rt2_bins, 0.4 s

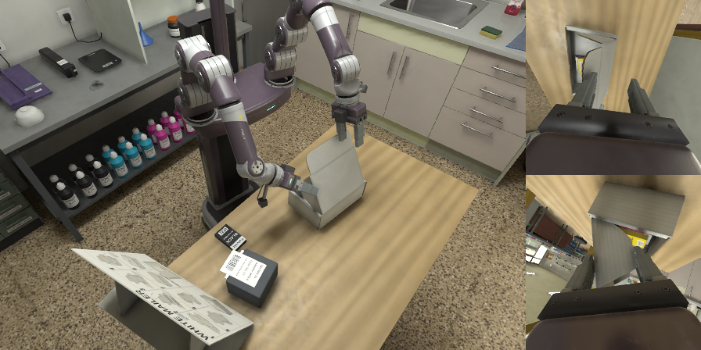R 528 -84 146, 35 70 -63, -86 -3 -51, 69. L 537 83 273, 30 1 -95, 95 3 30, 56. Base. Camera 1009 -612 993, -54 40 -74, 61 79 -1

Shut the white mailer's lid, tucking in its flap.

0 128 128 128 128 128 128 83 129 123 128 128 127 129 103 128 128 128
